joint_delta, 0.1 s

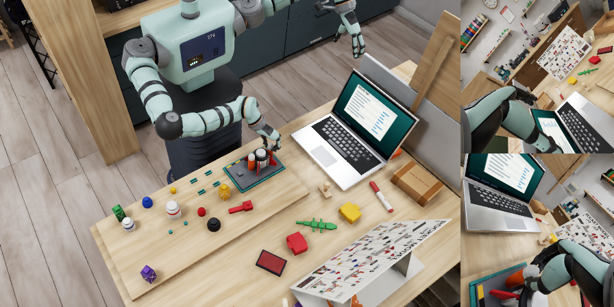R joints 81 29 -87 105 61 -74 99, 435 56 115, 2 1 -100, 88 48 2, 16, tips 12 23 105, 17 52 105, 3 49 104. L joints 83 95 -47 110 123 -101 71, 438 340 440, 0 0 -100, -100 0 0, 81, tips 13 10 103, 18 -89 104, 3 -90 105. Torso joints 351. Base. Camera 1097 -550 1254, -51 32 -80, 56 83 -2

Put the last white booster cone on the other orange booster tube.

R500500500500500500500485t501505499i500496499m500499500 B500500500
